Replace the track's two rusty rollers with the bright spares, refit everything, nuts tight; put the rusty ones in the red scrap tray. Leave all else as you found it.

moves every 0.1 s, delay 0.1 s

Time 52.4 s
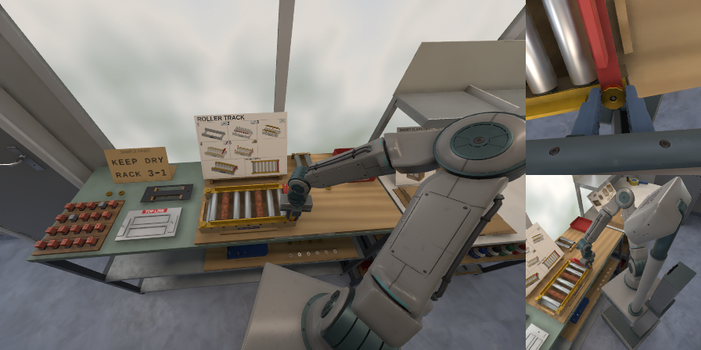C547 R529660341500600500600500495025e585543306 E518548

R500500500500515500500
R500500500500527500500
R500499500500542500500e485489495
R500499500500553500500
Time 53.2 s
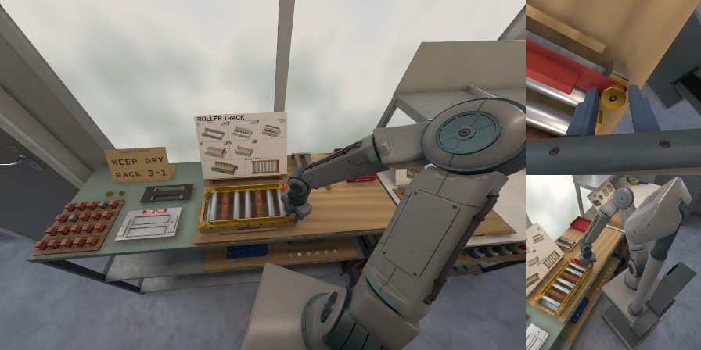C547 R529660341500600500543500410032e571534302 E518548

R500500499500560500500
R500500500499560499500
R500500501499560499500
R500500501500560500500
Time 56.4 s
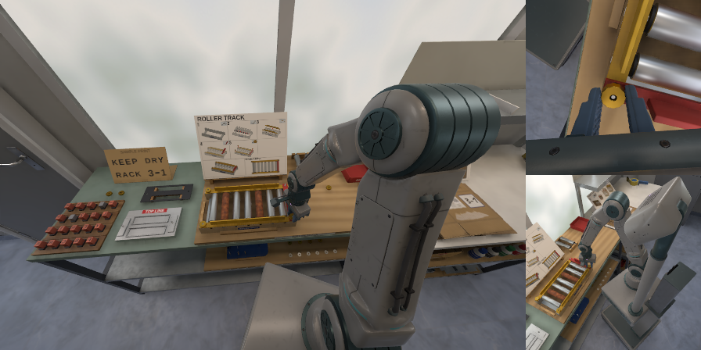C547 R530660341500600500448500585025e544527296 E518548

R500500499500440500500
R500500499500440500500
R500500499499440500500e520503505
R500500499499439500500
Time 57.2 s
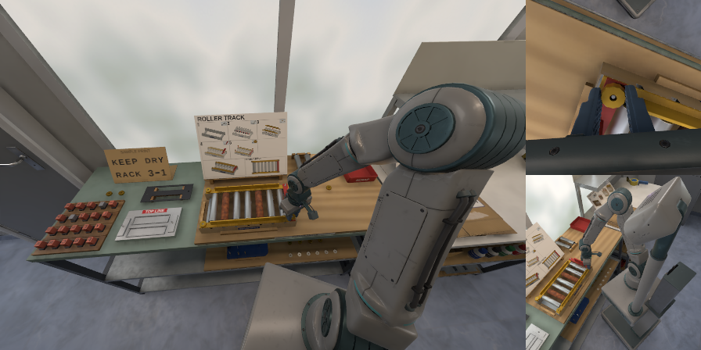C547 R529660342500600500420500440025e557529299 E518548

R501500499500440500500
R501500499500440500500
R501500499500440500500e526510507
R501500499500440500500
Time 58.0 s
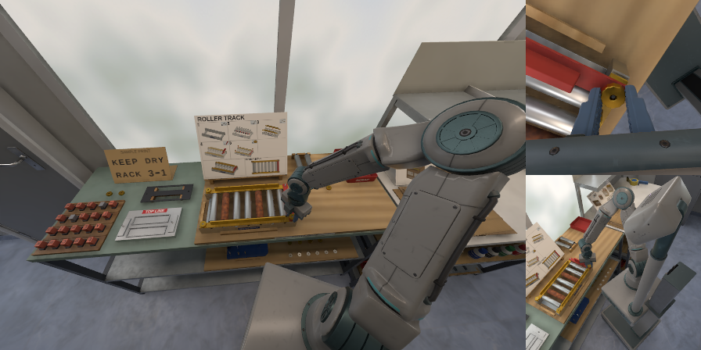C547 R529660341500600500568500427025e576537303 E518548

R501500500500450501500
R501500500500462501500
R501500500500479500500e512510503
R500500500500492500500
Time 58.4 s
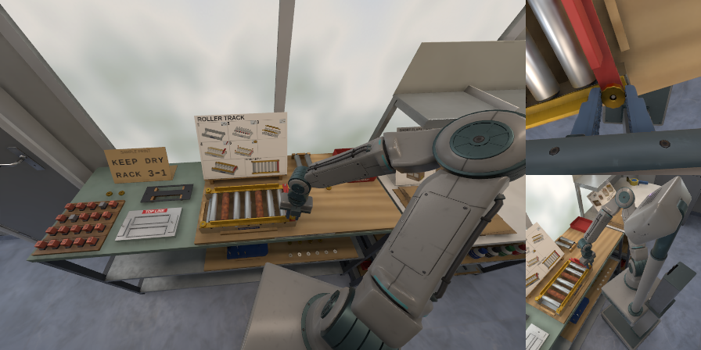C547 R530660341500600500600500492025e586543306 E518548

hold
hold
R500500500500502500510
R500500500500505500507
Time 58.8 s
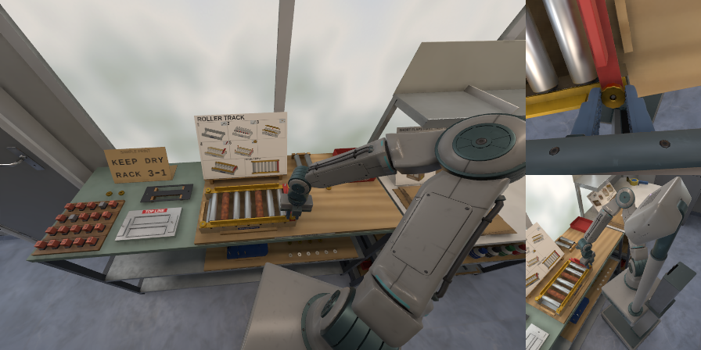C547 R530660341500600500600500495025e586544306 E518548

R500500500500515500500
R500500500500527500500
R500500499500542500500
R500500500500553500500
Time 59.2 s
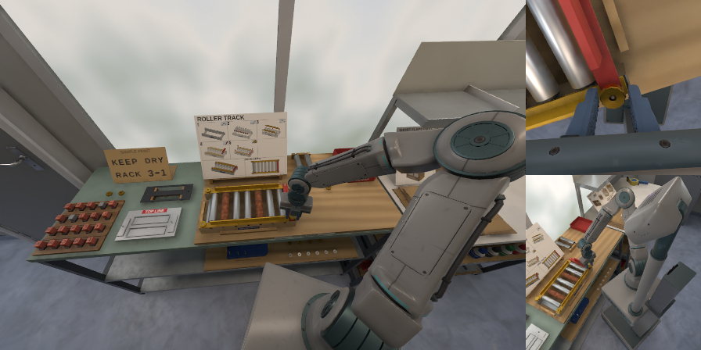C547 R530660341500600500595500469032e581540305 E518548

R500500500500559500500
R500500501500560500500
R500499500499560499500
R500499500499560499500
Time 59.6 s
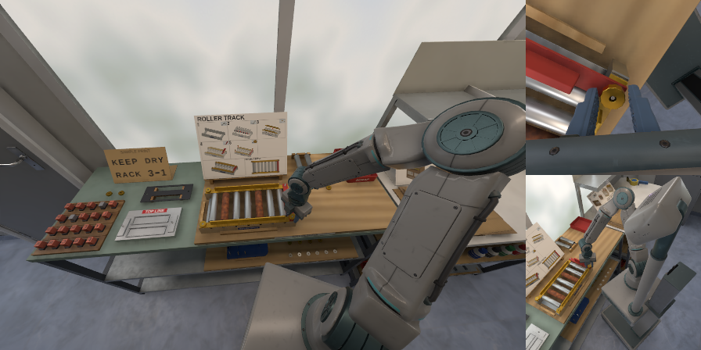C547 R530660341500600500543500410032e571534302 E518548

R500500500500560500500
R500500500500560500500e480492495
R500500500500560500500
R500500500500560499500
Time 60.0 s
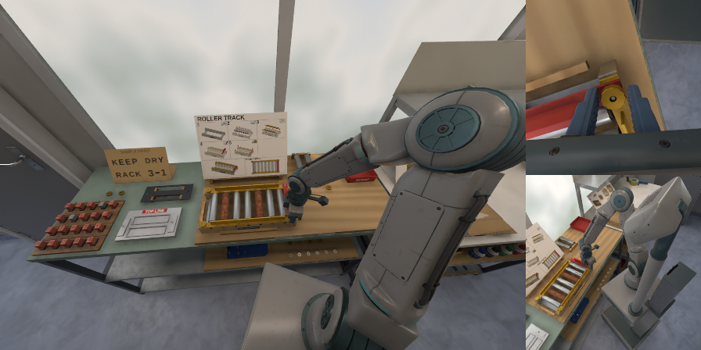C547 R529660341500600500462500408032e562531300 E518548

R501500500500560499500
R501499500500560500500
R501499500500560500500
R500500500500560500500
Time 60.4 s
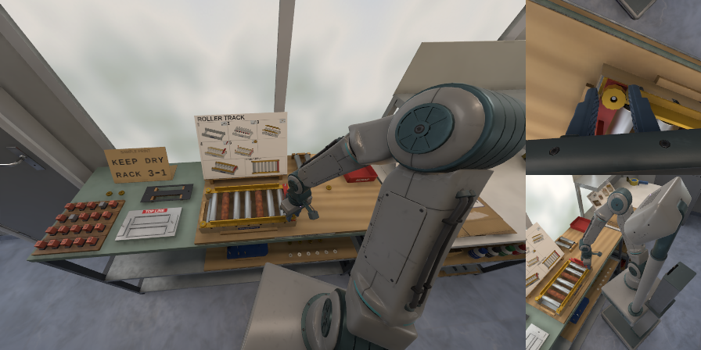C547 R530660341500600500410500457032e555529299 E518548

R500500500500560500500
R500500500500560500500
R500500500500560500500e488498498
R500500500500560500500
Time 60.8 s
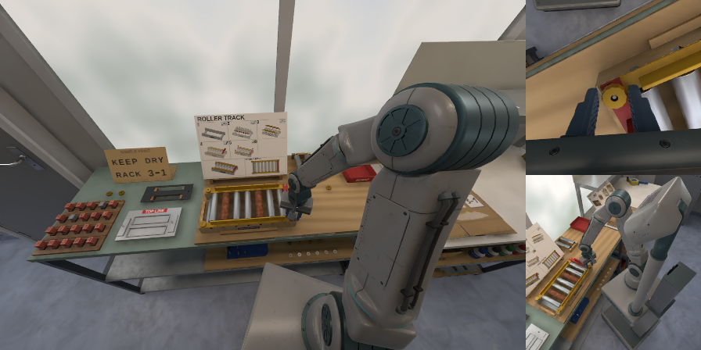C547 R530660341500600500412500548032e547527297 E518548

R501500500500560500500
R500500500500560500500
R499500500500560500500
R500500500500560500500
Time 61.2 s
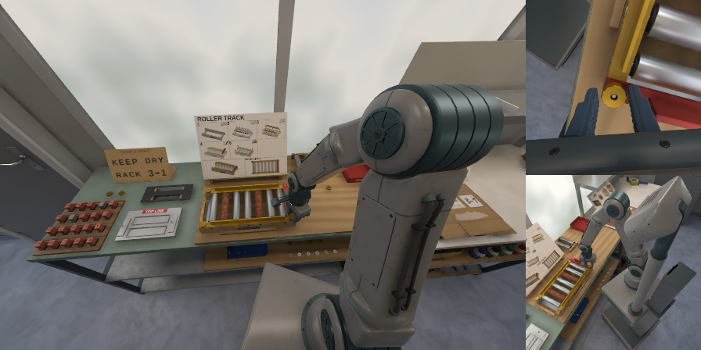C547 R530660341500600500466500594032e543527296 E518548

R500499500500560500500
R500499500500558500500
R500500500500550500500
R501500500500538499487
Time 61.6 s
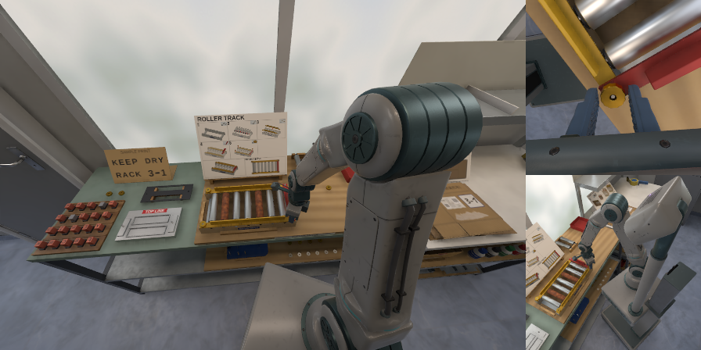C547 R529660341500600500547500588032e537527295 E518548

R501500500500520499500
R500500501500503500500
R501500501500486500500
R501500500500472500500
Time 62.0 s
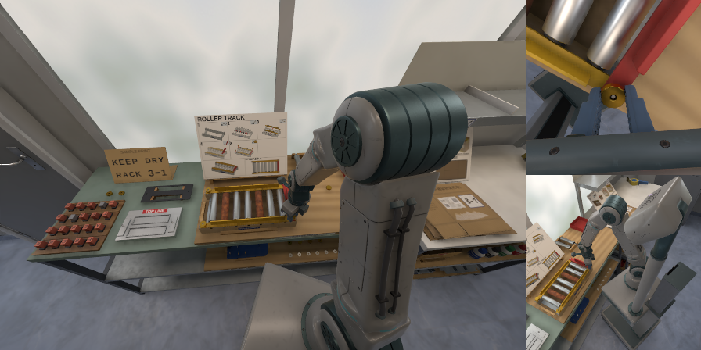C547 R529660341500600500572500569024e534527295 E518548

R501500500500457500500
R501500500500446500500e517500502
R501500500500441500500
R500500500500440501500
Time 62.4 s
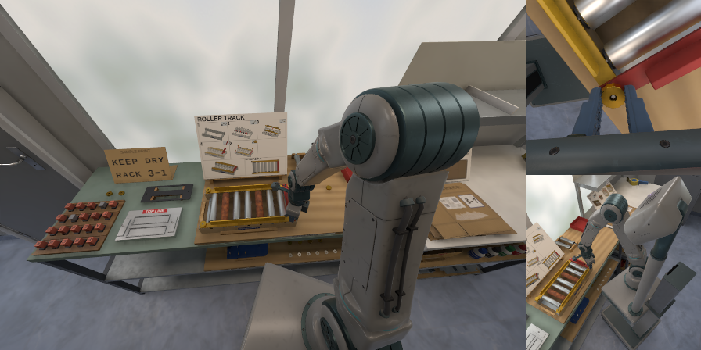C547 R530660341500600500518500598023e540527295 E518548

R500500500500440501500
R500500500500439500500
R500500499500439500500
R500500499500440500500
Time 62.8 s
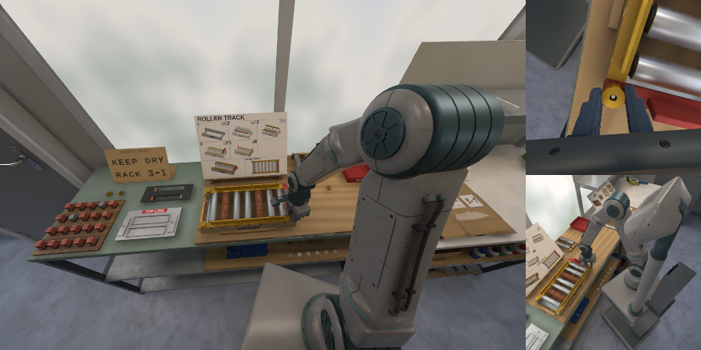C547 R529660342500600500439500579023e546527296 E518548

R500500499500440500500
R500500499500440500500
R500500499500440500500
R500500499499440500500
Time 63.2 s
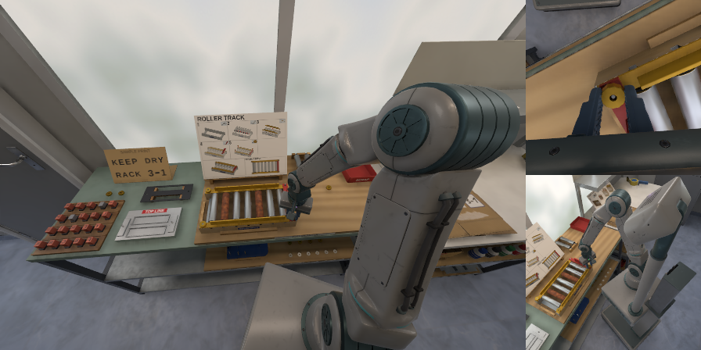C547 R529660342500600500400500509023e551528298 E518548

R501500499499440500500e521504505
R501500499500440500500
R501500499500440501500
R501500499500439500500
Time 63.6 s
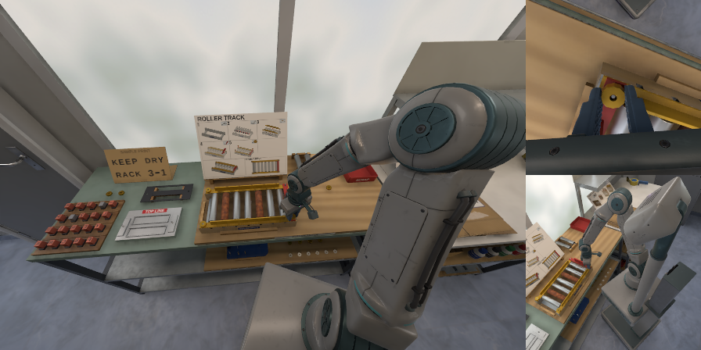C547 R529660342500600500427500432023e559530299 E518548

R501500499500440500500
R501500499500440500500
R501500499500440500500
R501500499500440500500e528512507
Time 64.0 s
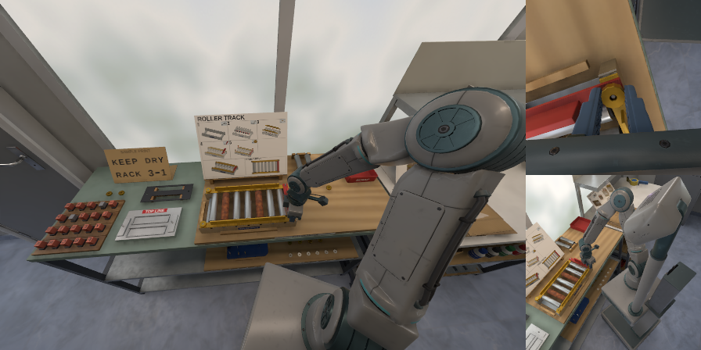C547 R529660341500600500502500400023e568533301 E518548

R501500499500440500500
R501500499500440500500
R501500499500440500500
R501500500500441501500
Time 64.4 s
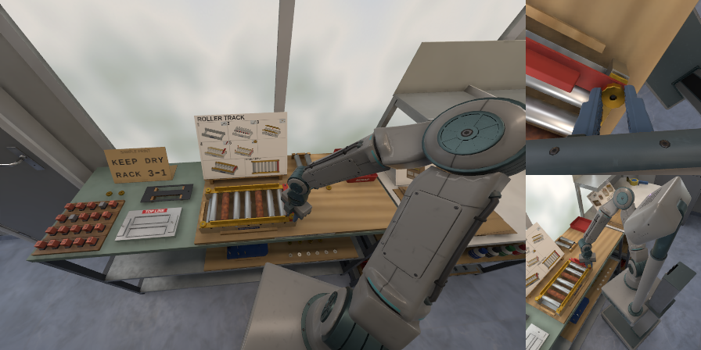C547 R529660341500600500568500427023e576537303 E518548

R501500500500450501500
R501500500500462500500
R500500500500479500500
hold
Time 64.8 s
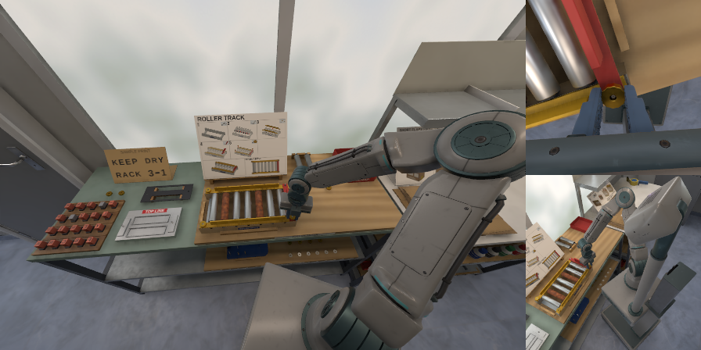C547 R530660341500600500600500492023e586543306 E518548

hold
hold
R500500500500501500510
R500500500500505500508
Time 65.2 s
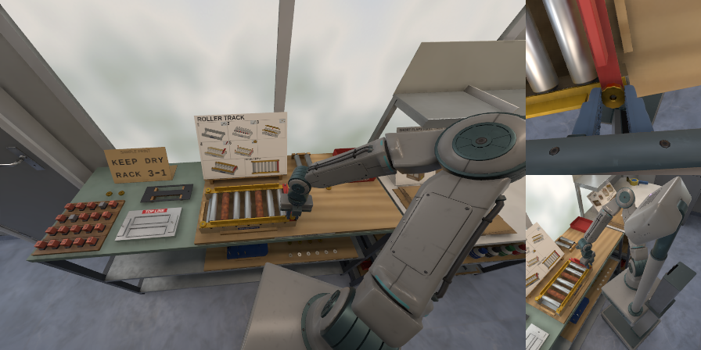C547 R530660341500600500600500494034e585543306 E518548

R500500500500515500500
R500500500500527500500
R500500500500542500500
R500500500500553500500e479486494
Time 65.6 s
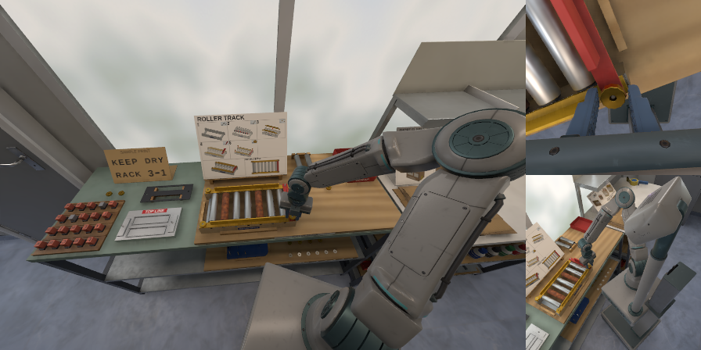C547 R530660341500600500595500469031e583541305 E518548

R500499500500559500500
R500499500499560500500
R500500500499560500500
R500500500500560499500
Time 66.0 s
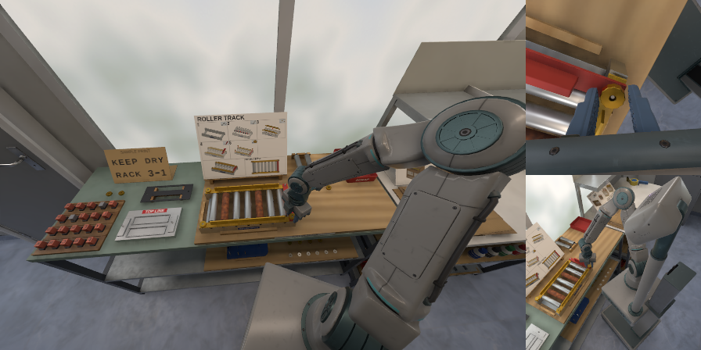C547 R529660341500600500533500406031e571534302 E518548

R500500500500560499500
R500499500500560500500
R501500500500560500500
R501500500500560500500
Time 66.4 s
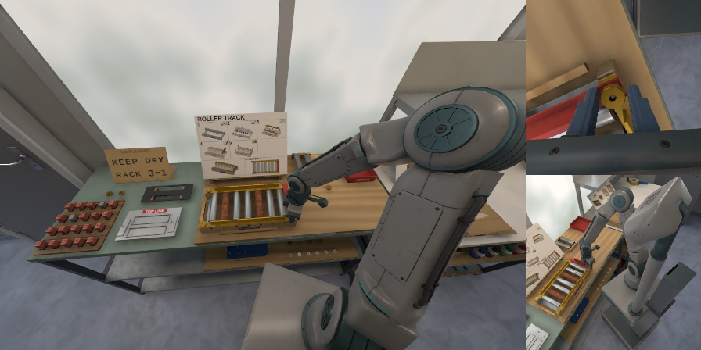C547 R530660341500600500452500412031e561530300 E518548

R500500500500560500500e483495496
R500499500500560500500
R501500500499560500500
R500500500499560500500
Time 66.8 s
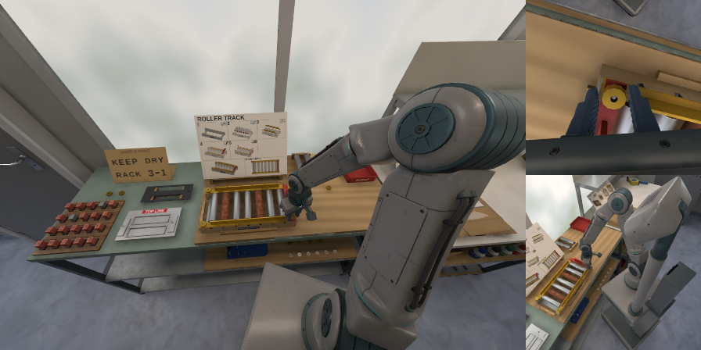C547 R530660341500600500403500477031e554528298 E518548

R500500500500560499500
R500500500500560499500
R500500500500560500500
R500500500500560500500
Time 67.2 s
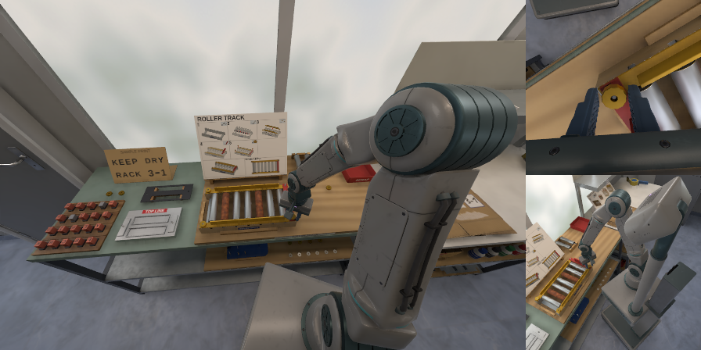C547 R530660342500600500417500556031e547527297 E518548

R500500499500560500500
R500499499500560500500
R500500500500560500500e489499498
R501500501500560500500
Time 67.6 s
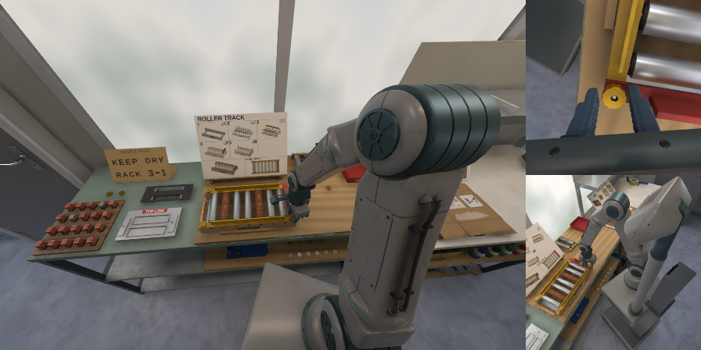C547 R530660341500600500476500597031e542527296 E518548

R500500500500560499500
R500499500500558499500
R500499500500550500500
R501500500500538500488
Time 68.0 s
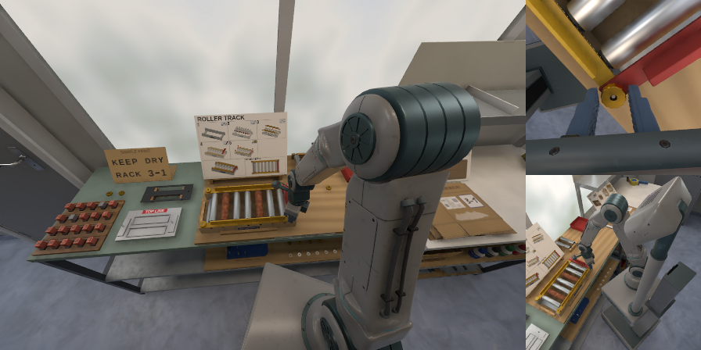C547 R530660341500600500555500584031e537527295 E518548

R501500500500520500500
R500500501501503500500
R500500501501486500500
R500500501500472500500
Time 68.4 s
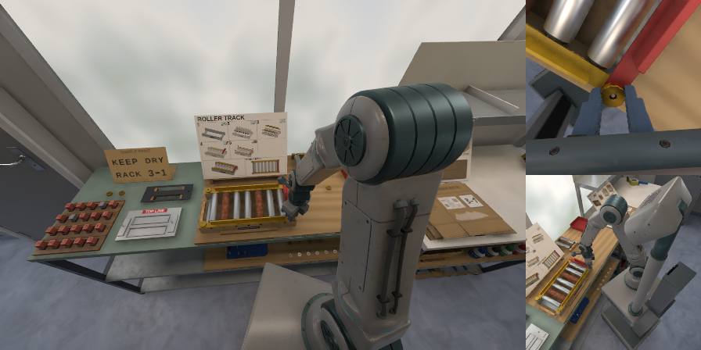C547 R530660341500600500569500572023e535527295 E518548

R500500501500457500500
R500500501500446500500
R499500500500440500500
R499500500500440501500
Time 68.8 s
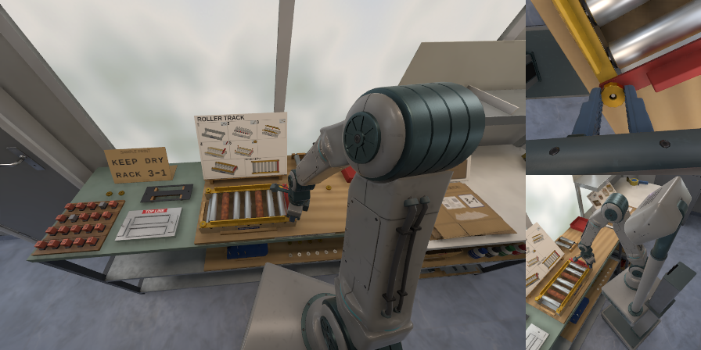C547 R530660341500600500518500598023e538527295 E518548

R499500500500440501500e518501503
R499500499500440501500
R499500499500439501500
R499500499500440500500
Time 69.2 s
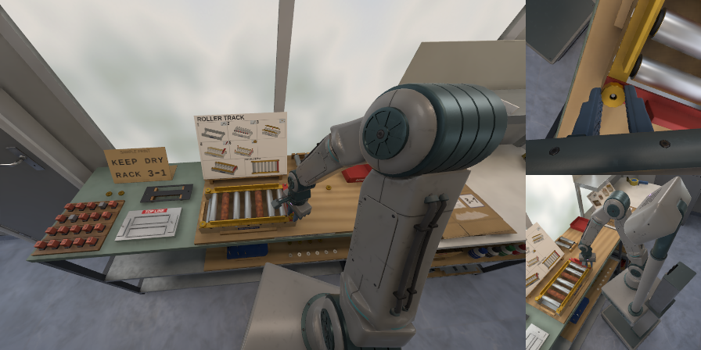C547 R530660342500600500440500580023e544527296 E518548

R499500498500440500500
R500500498500440501500
R500500498499440501500
R500500498499440500500
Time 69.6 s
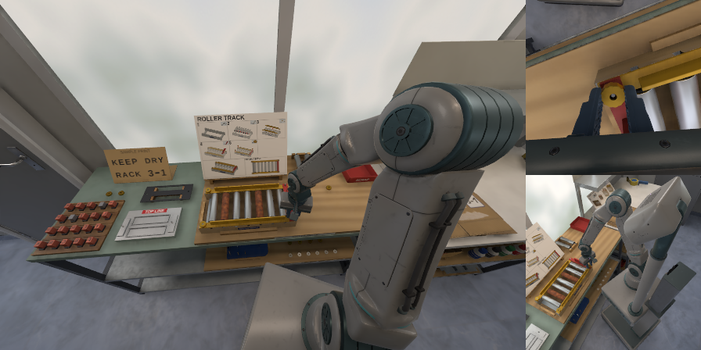C547 R529660342500600500400500498023e552528297 E518548

R500500498499440500500e521504505
R501500498500440500500
R501500498500440500500
R502500498500440500500
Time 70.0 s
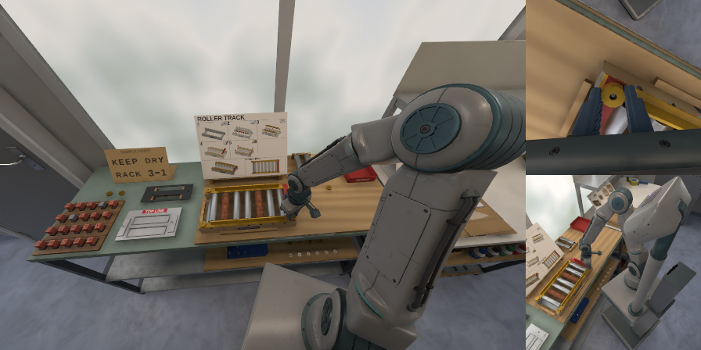C547 R529660342500600501434500425023e559530299 E518548

R502500498499440500500
R502500498500439500500
R502500499500439500500
R502500499500440500500e527512507
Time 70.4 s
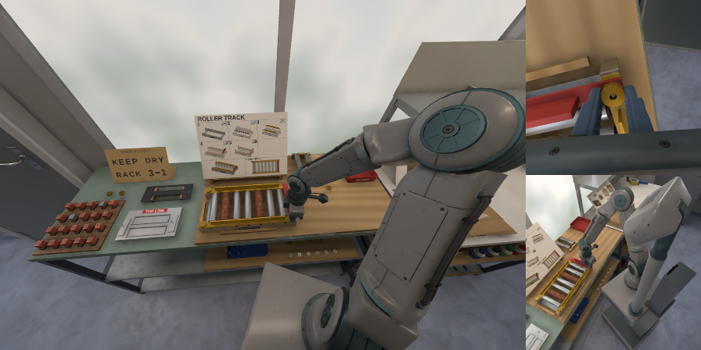C547 R529659341500600500502500400023e566532300 E518548

R502500499500440500500
R502500500500440500500
R502501500500440500500
R501501500500442500500
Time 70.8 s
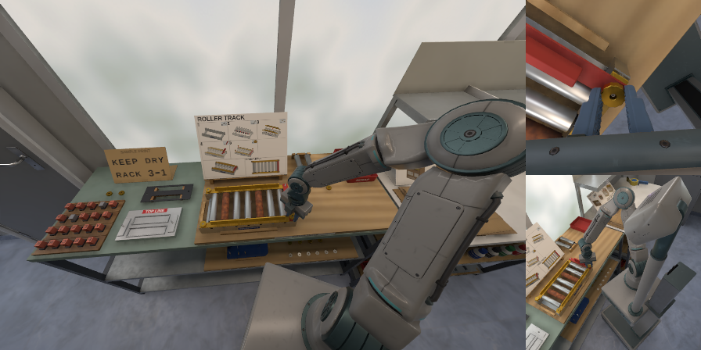C547 R529660341500600500575500434023e576537303 E518548

R501500500500450500500
R501500501500462500500
R501500501500479500500e513510503
R500501501500492500500
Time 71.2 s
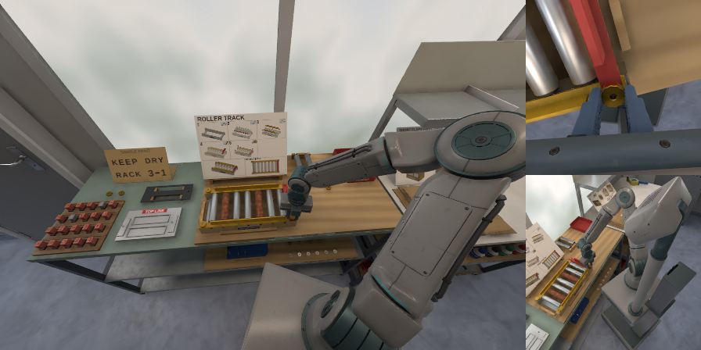C547 R530659341500600500600500493023e586543306 E518548

hold
hold
R500500500
hold
R500500500500500500500
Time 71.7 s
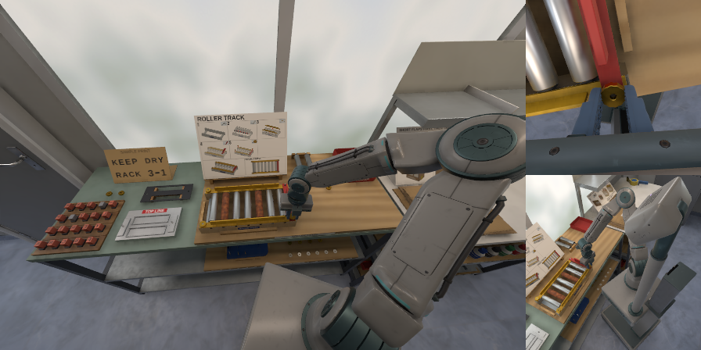C547 R529659341500600500600500495023e586544306 E518548

hold
R500500500500501500510
R500500501500503500508
R500501501500508500500
R500501500500518500500
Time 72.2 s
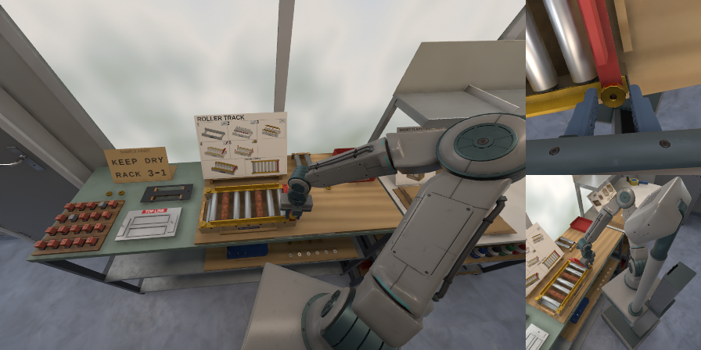C547 R529659341500600500600500493031e586543306 E518548

R500500499500531500500
R500499499500546500500
R500500500500556500500
R500500500500560500500
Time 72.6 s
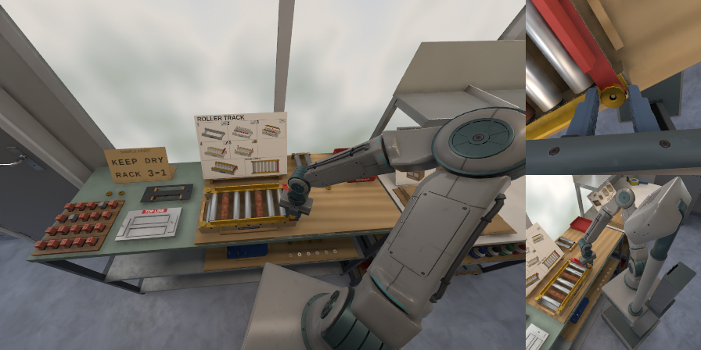C547 R529659341500600500584500446031e578538304 E518548

R500500501500560500500
R500499500500560499500
R500499500500560499500e477490495
R500499500500560500500
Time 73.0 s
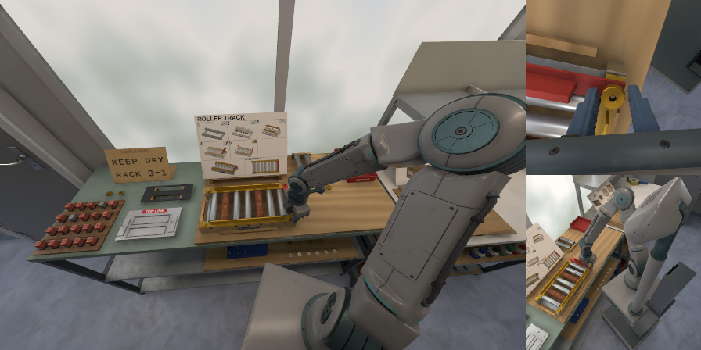C547 R529659341500600500517500401031e567532301 E518548

R501500500500560500500
R500500500500560500500
R500500500499560500500
R500500500500560500500
